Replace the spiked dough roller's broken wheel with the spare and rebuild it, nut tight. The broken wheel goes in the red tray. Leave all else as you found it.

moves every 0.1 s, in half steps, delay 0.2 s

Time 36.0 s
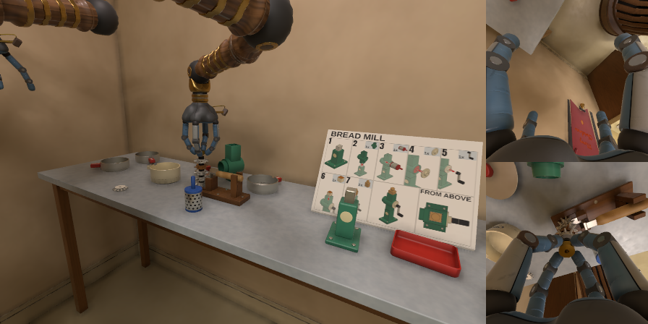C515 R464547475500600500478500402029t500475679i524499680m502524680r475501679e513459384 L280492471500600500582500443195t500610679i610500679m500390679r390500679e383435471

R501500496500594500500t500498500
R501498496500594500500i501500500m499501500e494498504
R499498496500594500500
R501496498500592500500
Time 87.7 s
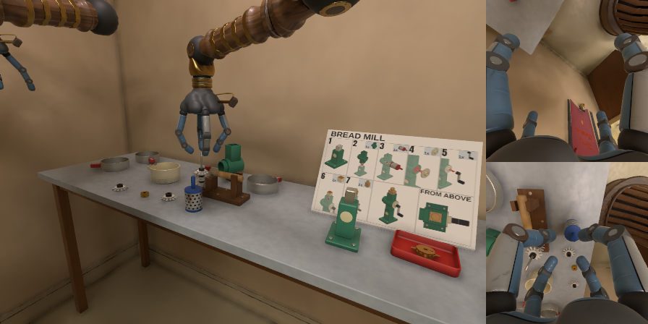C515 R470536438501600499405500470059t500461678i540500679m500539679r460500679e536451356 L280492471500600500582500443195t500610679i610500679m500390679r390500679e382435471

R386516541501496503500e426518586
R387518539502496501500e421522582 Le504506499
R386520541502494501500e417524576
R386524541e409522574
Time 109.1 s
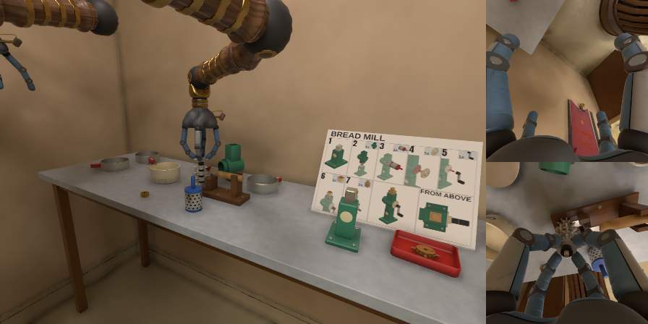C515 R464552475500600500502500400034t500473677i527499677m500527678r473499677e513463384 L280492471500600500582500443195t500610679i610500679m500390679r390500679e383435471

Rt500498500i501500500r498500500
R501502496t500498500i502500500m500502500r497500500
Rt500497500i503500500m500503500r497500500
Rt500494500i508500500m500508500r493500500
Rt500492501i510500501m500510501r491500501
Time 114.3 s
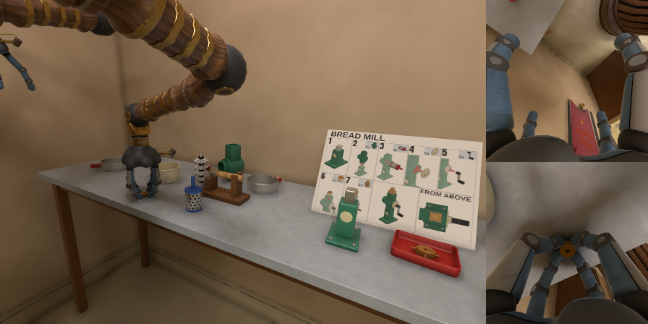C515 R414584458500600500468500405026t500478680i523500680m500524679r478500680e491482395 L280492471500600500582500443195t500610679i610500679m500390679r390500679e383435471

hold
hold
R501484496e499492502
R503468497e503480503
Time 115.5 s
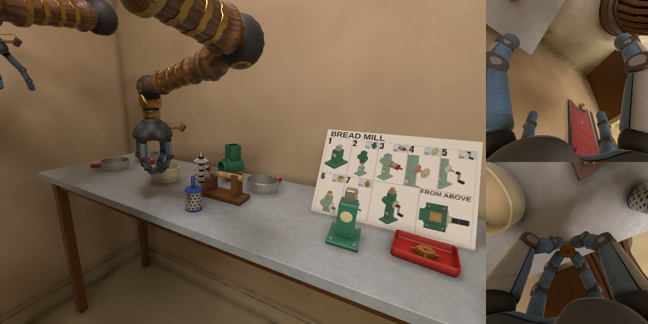C515 R424561461500600501479501402024t500479679i522500678m500522678r479500679e502466392 L280492471500600500582500443195t500610679i610500679m500390679r390500679e383435471

R599444532500478500500e530470480
R599452532500480500500e522472484
R586468528500482500500i486499493
R569484520501486498500
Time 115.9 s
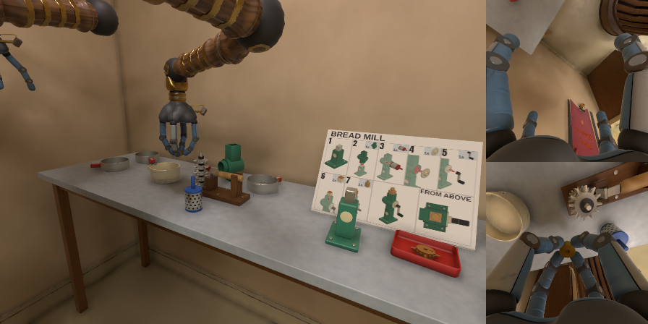C515 R448545469499600500498500400024t500479679i522500678m500522678r479500679e510458386 L280492471500600500582500443195t500610679i610500679m500390679r390500679e383436471

R543504510501492498500
R518512504
R504510499
hold
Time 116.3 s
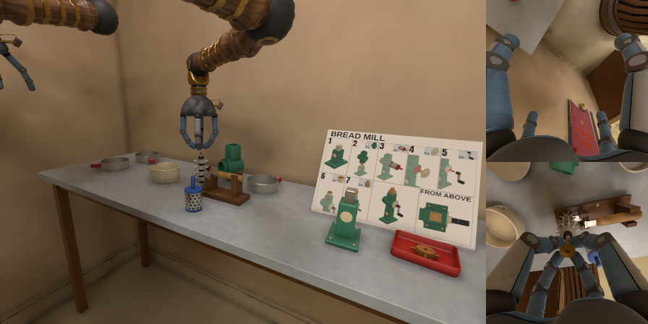C515 R464541475499600500509500400024t500479679i522500678m500522678r479500679e514457383 L280492471500600500582500443195t500610679i610500679m500390679r390500679e383435471

hold
hold
R501500496
R499502497500498500500
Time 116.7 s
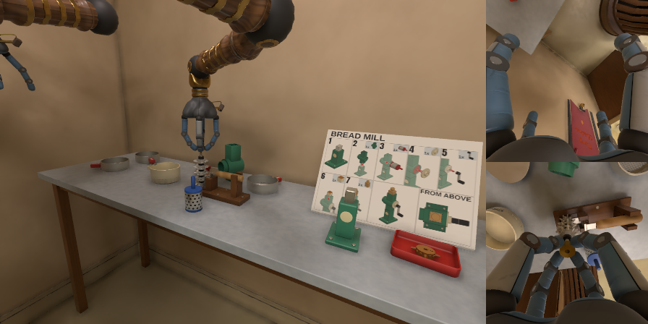C515 R464543475500600500509500400024t500479679i522500678m500522678r479500679e514458383 L280492471500600500582500443195t500610679i610500679m500390679r390500679e383435471

R499504497
R499506496
R501508496
R501508496
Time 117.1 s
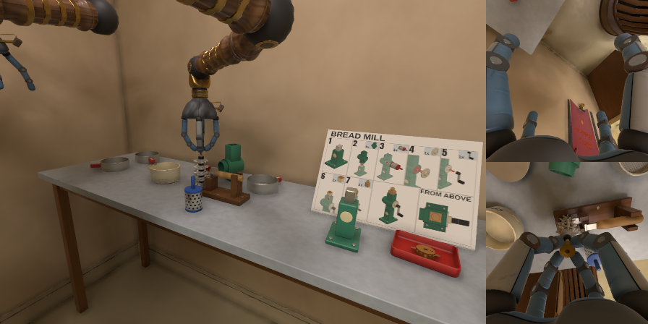C515 R464543475500600500510500401024t500479679i522500678m500522678r479500679e513458384 L280492471500600500582500443195t500610679i610500679m500390679r390500679e383435471

R501506498
R501506498
R499504496
R499502496
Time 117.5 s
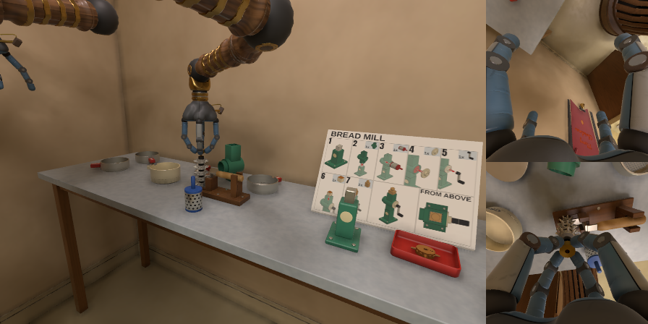C515 R464546475500600500510500401024t500479679i522500678m500522678r479500679e513460384 L280492471500600500582500443195t500610679i610500679m500390679r390500679e383435471

hold
hold
R501500498500540500500
R501500498500580500500e494500504
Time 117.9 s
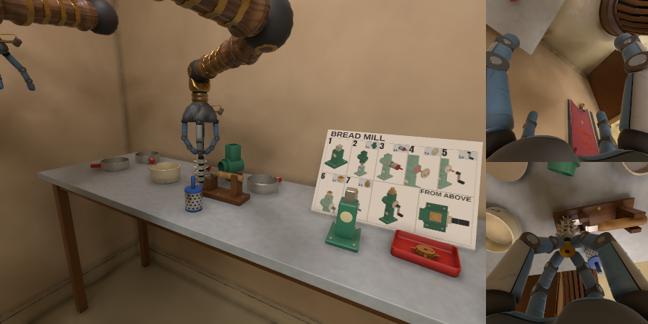C515 R464546475500600500510500401024t500479679i522500678m500522678r479500679e513460384 L280492471500600500582500443195t500610679i610500679m500390679r390500679e383435471

R501500496500592500500
R501500496500594500500
R501500496500594500500e494506504
R501500496500594500500
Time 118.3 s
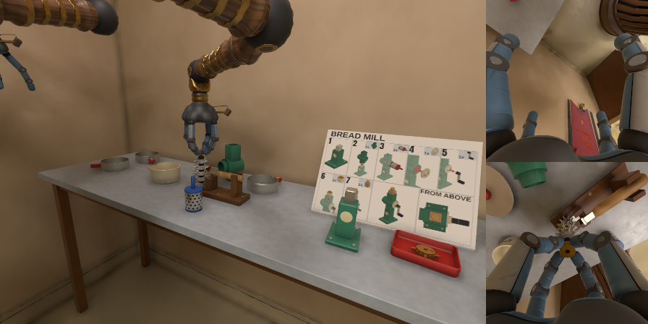C515 R464546475500600500455500411024t500479679i522500678m500522678r479500679e513460384 L280492471500600500582500443195t500610679i610500679m500390679r390500679e383435471

R501500496500592500500e494504504
R501500496500592500500
R501500496500594500500e494506504
R501500496500594500500
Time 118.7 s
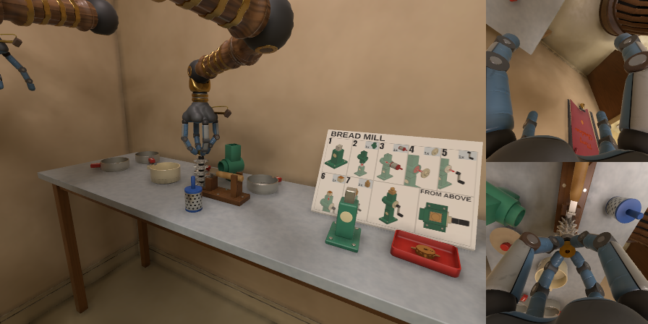C515 R464546475500600500411500455024t500479679i522500678m500522678r479500679e514461383 L280492471500600500582500443195t500610679i610500679m500390679r390500679e383435471

R501500496500592500500e494506504
R501500496500592500500r514499492
R499500496500592500500e495508503
R499500496499592502500e494504504
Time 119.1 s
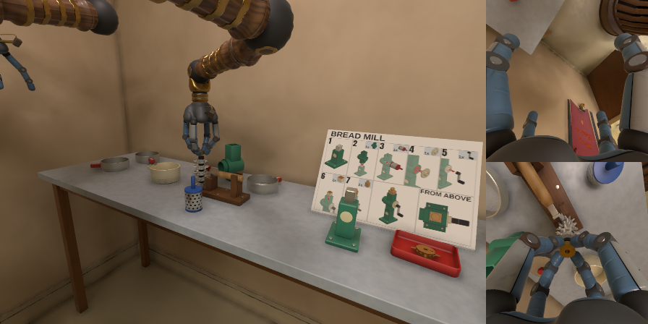C515 R464546475500600500406500533024t500479679i522500678m500522678r479500679e514461383 L280492471500600500582500443195t500610679i610500679m500390679r390500679e383435471

R501500498499594502500
R501500498500594500500e495508503
R499500496500592500500
R499498496502592501500e497506503
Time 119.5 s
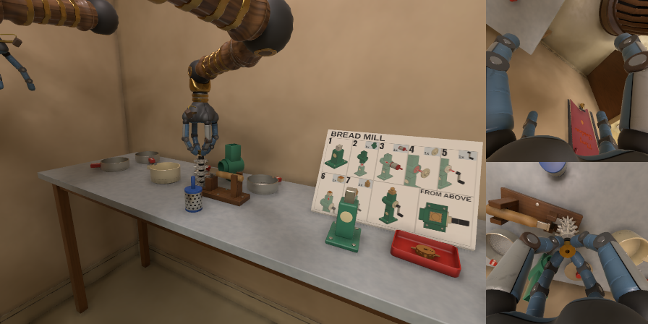C515 R464546475500600500443500582024t500479679i522500678m500522678r479500678e513462383 L280492471500600500582500443195t500610679i610500679m500390679r390500679e383435471

R501500498502594501500
R501500498500594500500e495508503
R499498496500592500500
R499500496500592500500r514498493e494506504
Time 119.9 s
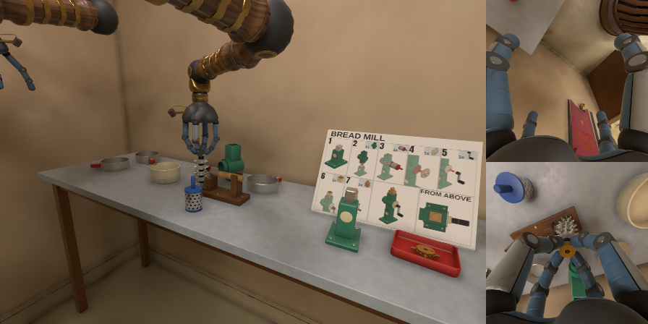C515 R464547475500600500521500598024t500479679i522500678m500522678r479500678e514463383 L280492471500600500582500443195t500610679i610500679m500390679r390500679e383435471

R499500497500592500500
R501500498500592500500e495506503
R501500496502594501500
R499500496502594501500e497508503
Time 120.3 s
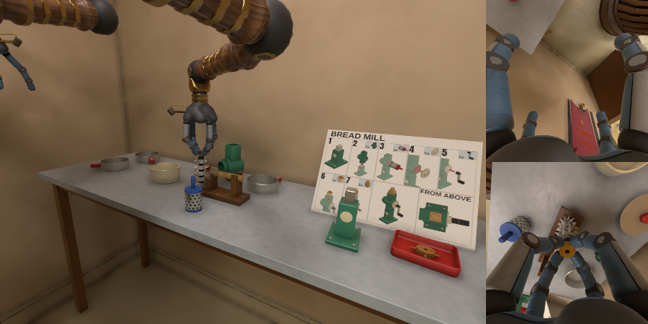C515 R464547475500600500574500567024t500479679i522500678m500522678r479500678e513464383 L280492471500600500582500443195t500610679i610500679m500390679r390500679e383435471

R499500496500592500500
R499500497500592500500t500506497i492500496m500493496r508499496e491506508
R501500498500592500500t500501500i499500500m500499500r501500500
R501500496500574500500t500499500i501500500m500501500r499500500
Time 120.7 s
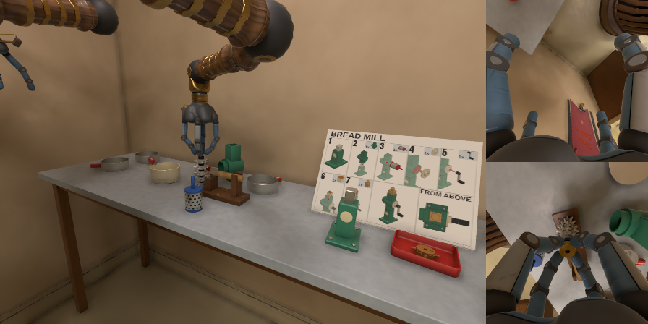C515 R464547475500600500600500493024t500479679i522500678m500522678r479500678e514465383 L280492471500600500582500443195t500610679i610500679m500390679r390500679e383435471

R501500496500506500500t500498500i502500500m500501500r498500500e494502504
R501500496500440500500t500498499i502500499m500502499e494496506
R501498498500412500500t500497500i502500500m500503500r497500500
R499498497500408500500t500494500i505500500m500506500r495500500e494496504
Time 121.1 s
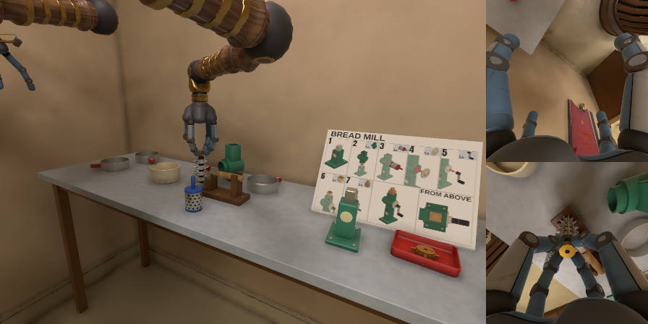C515 R464547475500600500594500467028t500477679i524500679m500524678r477500679e513466383 L280492471500600500582500443195t500610679i610500679m500390679r390500679e383435471

R499498496502408501500r495500500
R501496496502408501500i503500500m500502501e496496505
R501498496500410500500t500499500
R501498498500410500500e494498504
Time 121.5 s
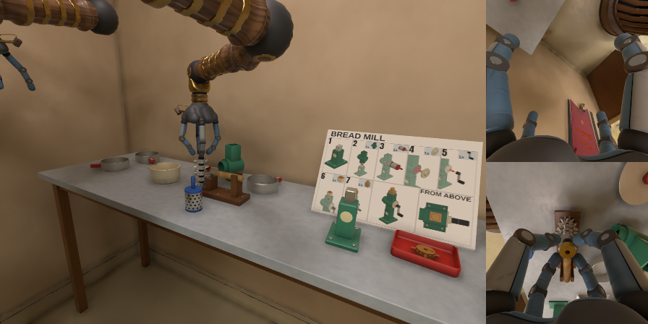C515 R464547475500600500593500537039t500471679i529500679m500529678r472500679e514465383 L280492471500600500582500443195t500610679i610500679m500390679r390500679e383435471

R501498498500408500500
R501498498500408500500e494496504
R499498496500410500500
R501498496500410500500e494498504
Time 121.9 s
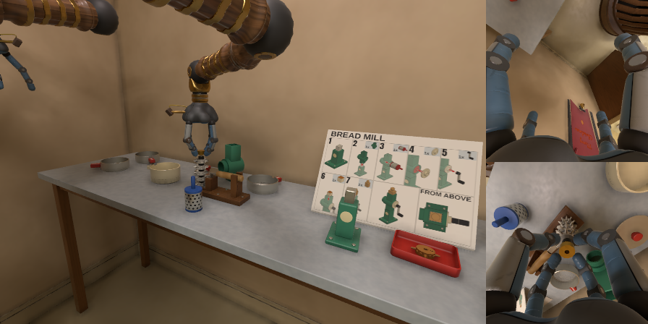C515 R464547475500600500555500584039t500471679i529500679m500529679r471500679e514464383 L280492471500600500582500443195t500610679i610500679m500390679r390500679e383435471

R501498496500408500500m500501500
R501498498500408500500e494496504
R499498497500410500500
R501496498501410498500
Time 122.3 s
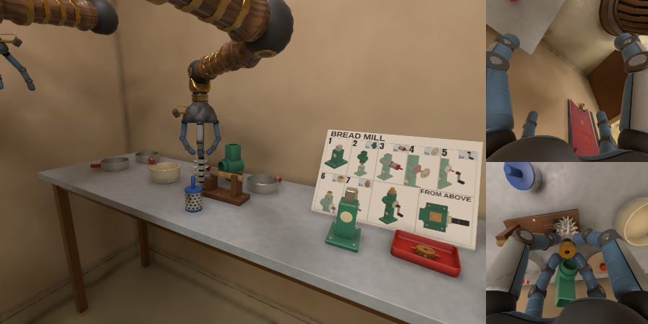C515 R464547475500600500478500598039t500471679i529500679m500529679r471500679e514463383 L280492471500600500582500443195t500610679i610500679m500390679r390500679e383435471

R501498496500408500500e494500504
R499500496500408500500
R501498498502410501500e494500506
R501498498500410500500
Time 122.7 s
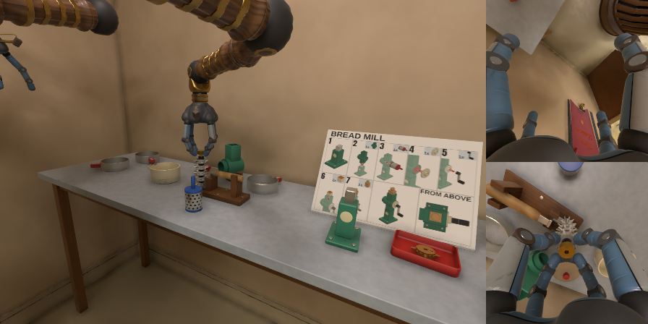C515 R464547475500600500420500560040t500471679i529500679m500530679r471500679e513462383 L280492471500600500582500443195t500610679i610500679m500390679r390500679e383435471

R501498496500408500500e494500504
R499500496500408500500
R501498496502410501500e497500503
R501498496502410501500
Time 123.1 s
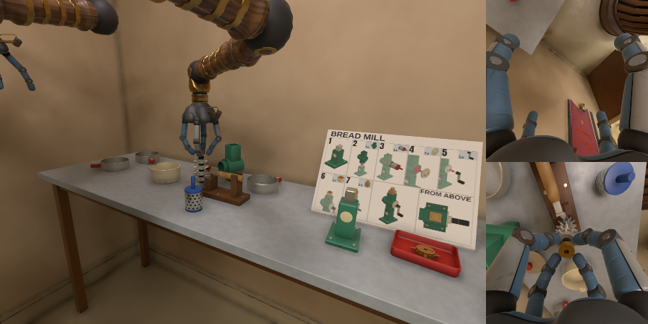C515 R464547475500600500400500493040t500471679i529500679m500530679r471500679e513461384 L280492471500600500582500443195t500610679i610500679m500390679r390500679e383435471

R501498496500410500500e494500504
R499498496500408500500
R499498497500408500500e495500503
R501498498500410500500
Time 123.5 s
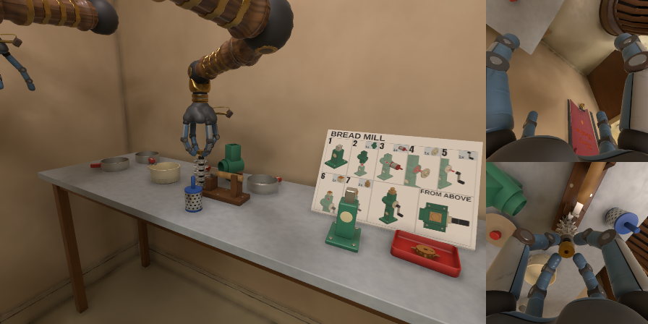C515 R464547475500600500428500431040t500471679i529500679m500530679r471500679e513461383 L280492471500600500582500443195t500610679i610500679m500390679r390500679e383435471

R501498496502410501500t500505500i495500500m500494500r505500500e497500503
R501498496502408501500
R501498496500424500500t500505500m500494500
R499498497500460500500t500505500i495500500m500494499r505500500e491500508
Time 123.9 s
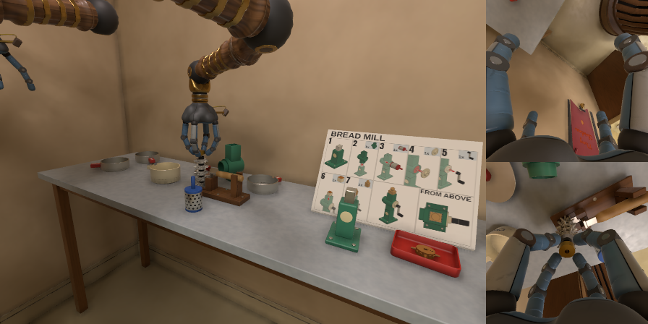C515 R464547475500600500491500400035t500473679i527500679m500528679r473500679e513460384 L280492471500600500582500443195t500610679i610500679m500390679r390500679e383435471

Rt500505500i495500500m500494500r505500500
Rt500501500i495500500m500497500r505500500
R501498496t500502499i497500499m500497499r502500499
R501498496502516501500t500506496i492500495m500491494r507500495
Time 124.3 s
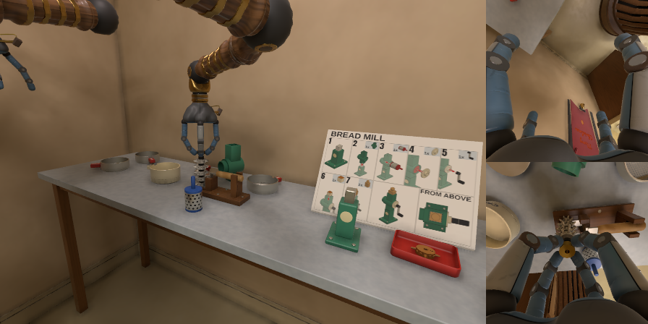C515 R464547475500600500518500402026t500477680i523500680m500523680r477500679e513460384 L280492471500600500582500443195t500610679i610500679m500390679r390500679e383434471

R501500498502552501500t500511494i486500492m500486492r513500492
R501498498500582500500t500512494i485501491m500484491r515500492e494504504
R499496496500592500500m499485492
R499496496500594500500t500510495e494500506
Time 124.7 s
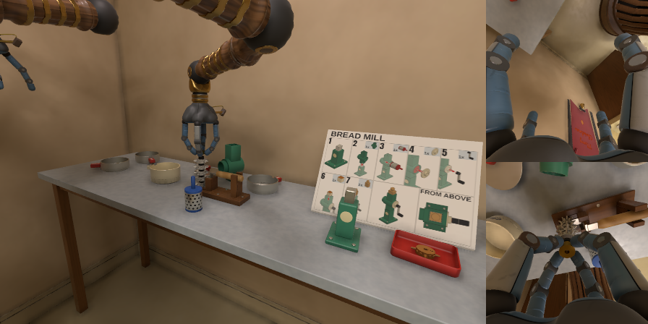C515 R464547475500600500499500400024t500478679i522500679m501522679r478500678e514461383 L280492471500600500582500443195t500610679i610500679m500390679r390500679e383435471

R499496496500594500500
R501496496500594500500
R501498498500594500500e495504503
R501498498500594500500
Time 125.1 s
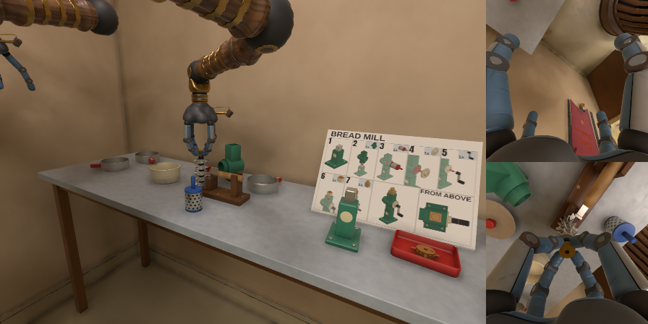C515 R464547475500600500433500425024t500478679i522500678m500522679r479500678e514460383 L280492471500600500582500443195t500610679i610500679m500390679r390500679e383435471

R499496496500594500500e494502504
R499498496500594500500
R501498496500594500500e494504504
R501498496500592500500
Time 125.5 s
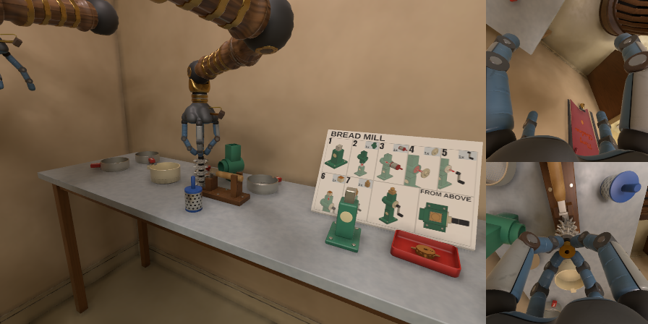C515 R464547475500600500400500498024t500478679i522500678m500522679r479500678e514461383 L280492471500600500582500443195t500610679i610500679m500390679r390500679e383435471

R501496496500592500500
R501496498499594502500e495508503
R499498497499594502500
R499498496500594500500i486501493m499484492r514498493e494502504
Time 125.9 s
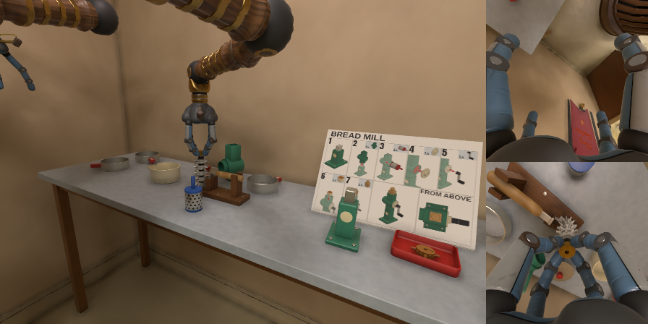C515 R464547475500600500423500564024t500478679i522500678m500522679r479500678e514462383 L280492471500600500582500443195t500610679i610500679m500390679r390500679e383435471

R499496496500594500500
R501496496500594500500e494506504
R501498498500594500500
R501498498500594500500e495504503
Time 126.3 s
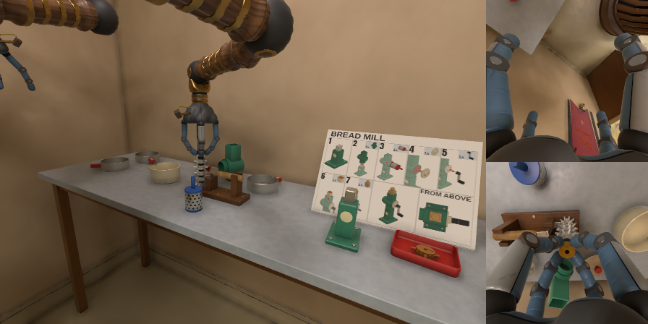C515 R464547475500600500486500599024t500478679i522500678m500521679r479500678e513462383 L280492471500600500582500443195t500610679i610500679m500390679r390500679e383435471

R499498496500592500500
R499496496500592500500e494506504
R501496496502594501500
R501498498502594501500e498510499
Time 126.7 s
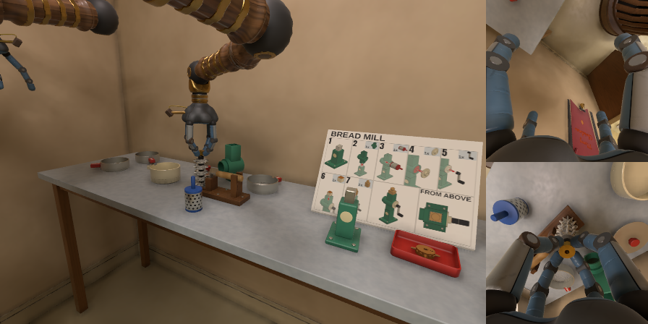C515 R464547475500600500547500588024t500478679i522500678m500521679r479500678e513463383 L280492471500600500582500443195t500610679i610500679m500390679r390500679e383435471

R501498496500594500500
R499498496500594500500e495506503
R499498496500594500500t500509496i487501494m500486493r512499494
R501498498500594500500t500504498i494500497m500494497r506500497e495506503
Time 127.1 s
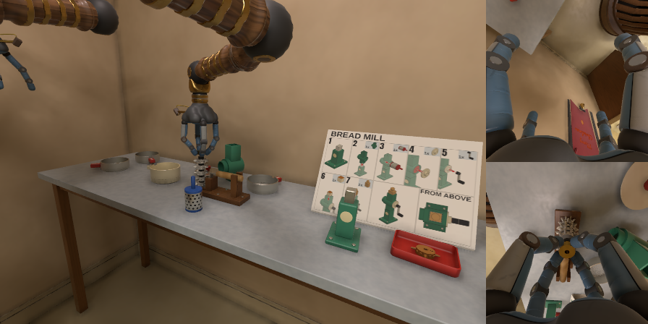C515 R464547475500600500594500535024t500478679i522500678m500521679r479500678e513465383 L280492471500600500582500443195t500610679i610500679m500390679r390500679e383435471

R501498498502594501500t500499500i501500500m500501500r499500500
R501498496502556501500
R499498496500480500500t500498500i501500500m500501500r498500500e494498504
R501498496500426500500t500498500i502500500m499502500r498500500
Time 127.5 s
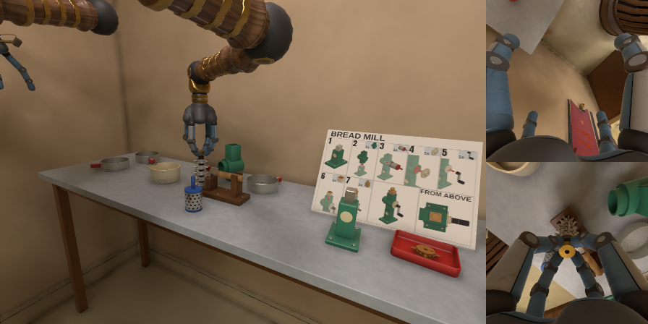C515 R464547475500600500591500459026t500477679i523500679m501523679r478500679e513466383 L280492471500600500582500443195t500610679i610500679m500390679r390500679e383435471

R501498496500408500500t500496500i504500500m500504500r496500500e493492508
R499498496500406500500t500495500i506500500m500506500r495500500
R501496498500406500500m500505500
R501498496500406500500i502500500e494496506
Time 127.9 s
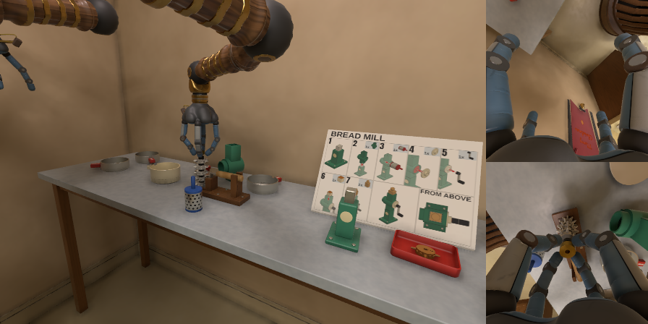C515 R464547475500600500599500511032t500474679i526500679m500526679r475500679e514465383 L280492471500600500582500443195t500610679i610500679m500390679r390500679e383435471

R501498496500406500500
R501498498500406500500
R501500498500406500500e494498504
R499498497500408500500
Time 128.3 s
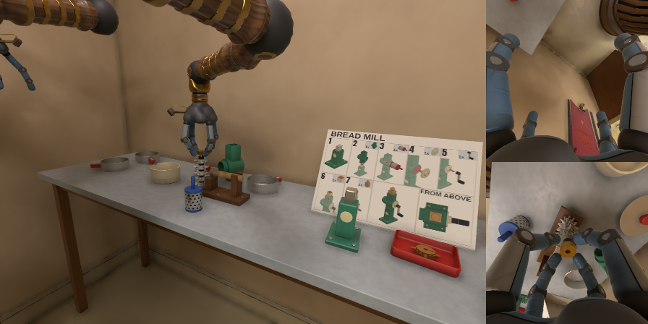C515 R464547475500600500567500575039t500471679i530500679m500530679r471500679e514464383 L280492471500600500582500443195t500610679i610500679m500390679r390500679e383435471

R499496496500408500500e494494506
R501498496500406500500
R501498498500406500500
R499498497500408500500e495502503
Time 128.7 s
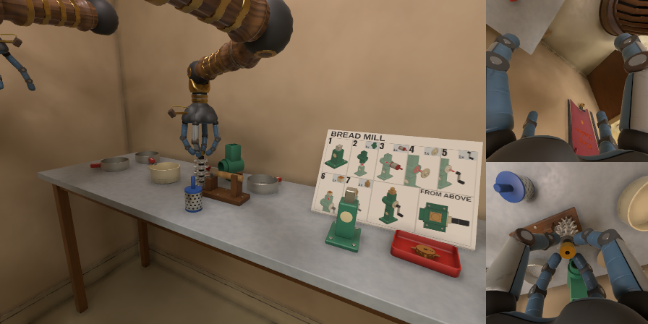C515 R464547475500600500501500600039t500471679i529500679m500530679r471500679e513463383 L280492471500600500582500443195t500610679i610500679m500390679r390500679e383435471

R501498498502408501500e497494503
R501498496500406500500
R501498496500406500500e494502504
R499498496500406500500
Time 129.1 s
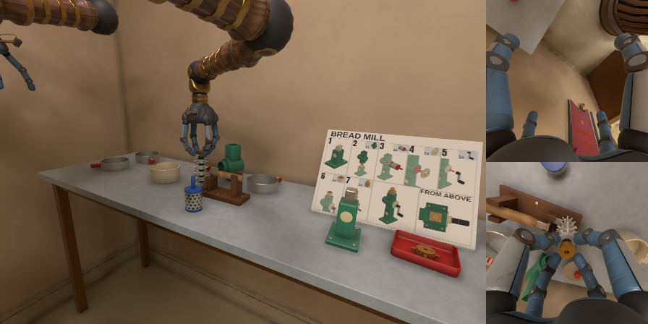C515 R464547475500600500434500575039t500471679i529500679m500530679r471500679e513462383 L280492471500600500582500443195t500610679i610500679m500390679r390500679e383435471

R501498496500406500500e494500504
R501500496500408500500
R501498498503408499500e494500506
R499498497502406501500
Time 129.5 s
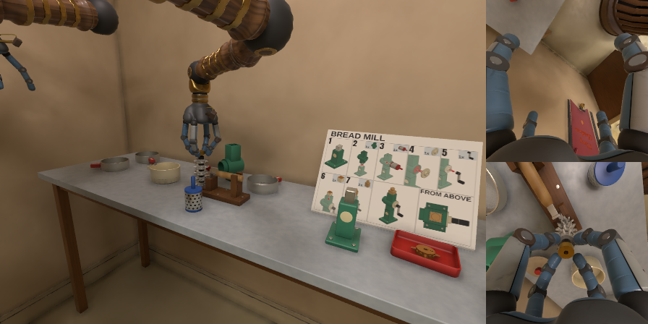C515 R464547475500600500402500521040t500471679i529500679m500530679r471500679e513462383 L280492471500600500582500443195t500610679i610500679m500390679r390500679e383435471

R501496496500406500500e494498506
R501500496500408500500
R499498497500408500500e495500503
R499498496500406500500
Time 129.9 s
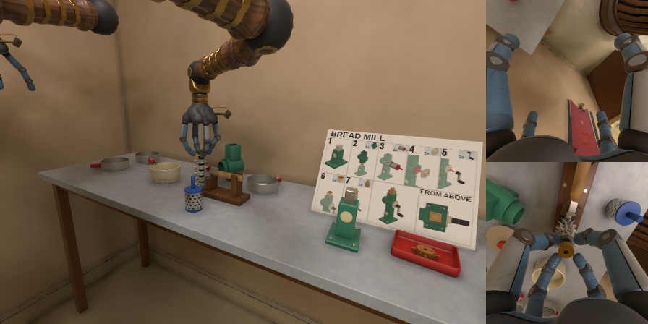C515 R464547475500600500417500444040t500471679i529500679m500530679r471500679e513461383 L280492471500600500582500443195t500610679i610500679m500390679r390500679e383435471

R501498496502406501500t500502500i498500500m500497500r501500500e497498503
R501498496502406501500t500506500i495500500m500494500r505500500
R501496496500406500500i495500500e494502504
R499498497500428500500t500506500i495500500m500494500r505500500
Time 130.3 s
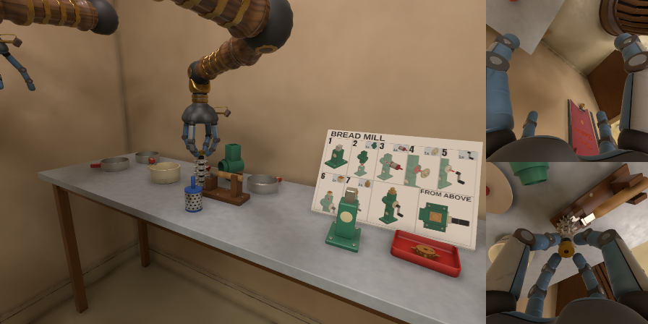C515 R464547475500600500476500403038t500471679i529500679m500529679r472500679e513460384 L280492471500600500582500443195t500610679i610500679m500390679r390500679e383435471

R501498498502468501500t500506500i495500500m500494500r505500500
Rt500506500i495500500m500494500r505500500
R501498496500500500500t500501499i494500500m500499499r501500500
Rt500505497i496500497m500493496r505500497
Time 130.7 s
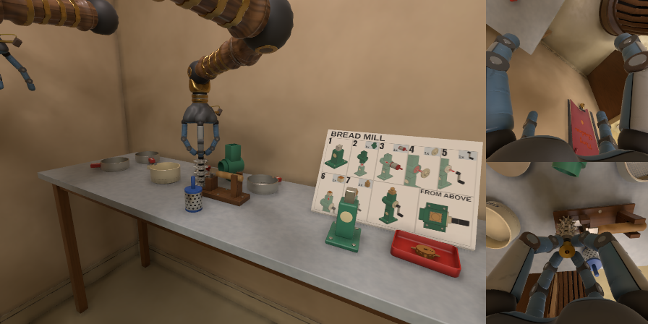C515 R464547475500600500518500402026t500478680i523500679m500523680r477500679e513460383 L280492471500600500582500443195t500610679i610500679m500390679r390500679e383435471

Rt500509495i490500494m500488493r510500494
Rt500513494i486500492m501482491r516500492
R499498496500508500500i485500492r516500492
R499498496500540500500r515500492e494500504
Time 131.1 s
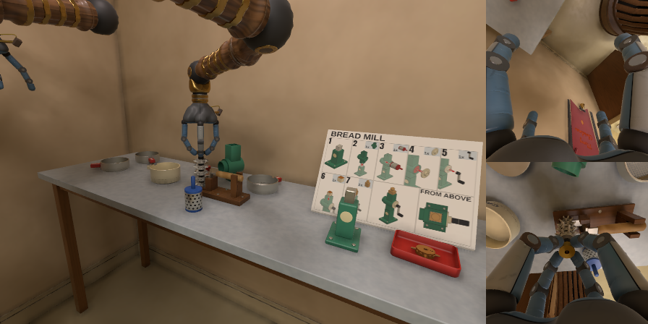C515 R464547475500600500518500402025t500478680i522500679m500522680r477500679e513461384 L280492471500600500582500443195t500610679i610500679m500390679r390500679e383435471

R501498496500576500500m500483491
R501498496500592500500e494500506
R501498498500594500500
R501498498500594500500
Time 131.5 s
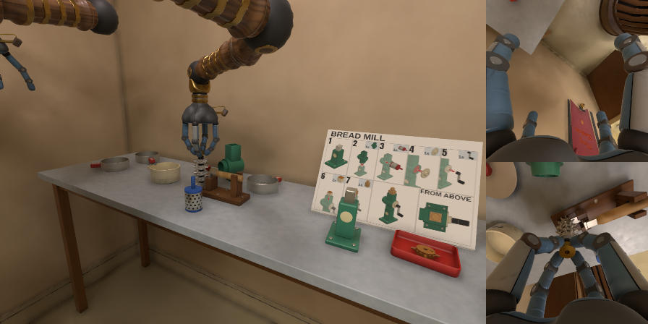C515 R464547475500600500487500401023t500479679i522500679m501522679r478500678e513461383 L280492471500600500582500443195t500610679i610500679m500390679r390500679e383435471

R501498496500594500500e494506504
R499498496500592500500
R499498496500592500500i485501492m498483491r514499493e494504504
R499498496500594500500
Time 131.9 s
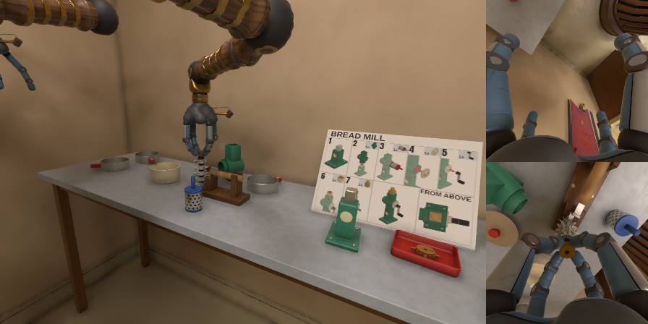C515 R464547475500600500419500442023t500479679i522500679m501522679r478501678e513461383 L280492471500600500582500443195t500610679i610500679m500390679r390500679e383435471

R501498498500594500500e494502504
R501498498500594500500
R499498497500594500500
R499498496500594500500e495508503
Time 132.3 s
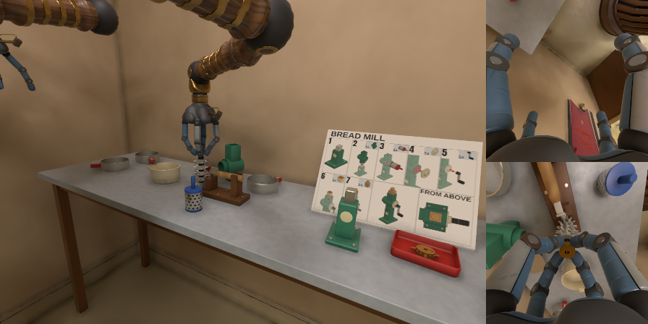C515 R464547475500600500401500510023t500479679i522500679m500522679r478500679e514461383 L280492471500600500582500443195t500610679i610500679m500390679r390500679e383435471

R501498496500594500500
R501498496500594500500e494504504
R499498496499592502500
R501498498499592502500e494504504
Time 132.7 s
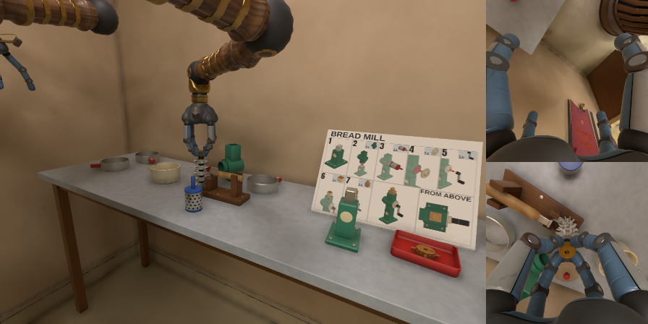C515 R464547475500600500432500574023t500479679i522500679m500522679r478500679e513462383 L280492471500600500582500443195t500610679i610500679m500390679r390500679e383435471

R501498498500594500500
R501498496500594500500e494506504
R499498496500594500500
R501498496500594500500e494506504
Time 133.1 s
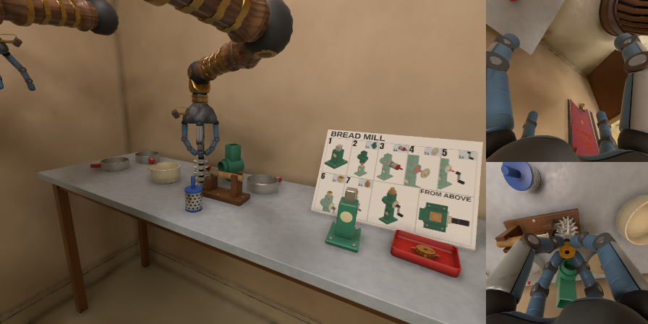C515 R464547475500600500498500600023t500479679i522500679m500522679r478500679e513463383 L280492471500600500582500443195t500610679i610500679m500390679r390500679e383435471

R501498498502594501500
R501498498502594501500e497506501
R499498496500594500500
R499498496500592500500e495508503
